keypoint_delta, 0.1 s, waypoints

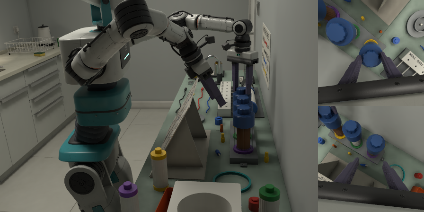R 180 405 1180, 46 88 9, 21 0 -98, 72. L 320 450 1412, 0 100 0, -59 0 81, 57. Base. Camera 1444, -2 33 94, 100 7 0

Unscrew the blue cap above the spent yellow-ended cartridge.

R500500500 L499500501568500512436499487 B500500500
